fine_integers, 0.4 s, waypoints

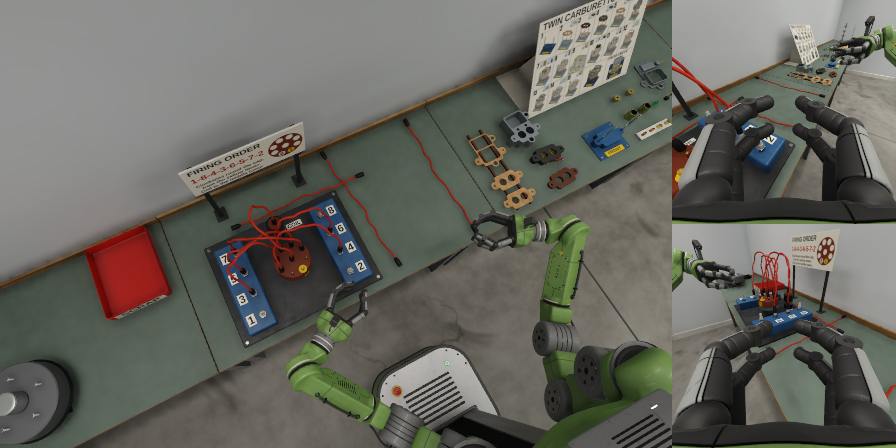R 515 -200 243, 49 85 -18, 86 -50 0, 22, tips 18 -19 146, 18 19 146, -18 19 146, -18 -19 147. L 514 199 243, 49 -85 -18, -87 -50 0, 23, tips 19 19 147, 18 -19 147, -18 -20 146, -18 19 147. Base. Camera 387 358 1354, 28 -17 -95, -45 -89 3
51538,-20006,24302,-17498,-10093,-14613,2191,1824,-1916,14643,1842,1875,14649,-1842,1924,14619,-1842,-1899,14678,51394,19863,24259,17496,-10068,14564,2255,1891,1947,14666,1842,-1908,14661,-1842,-1953,14634,-1842,1891,14688,0,0,0

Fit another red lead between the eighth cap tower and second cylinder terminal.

53333,-22955,20720,-22164,-8260,-11718,3986,1824,-2816,14643,1842,2775,14649,-1842,2824,14619,-1842,-2799,14678,51404,19839,24257,17497,-10066,14562,2261,1896,1947,14670,1842,-1865,14619,-1842,-1931,14629,-1842,1925,14721,3,-4,0
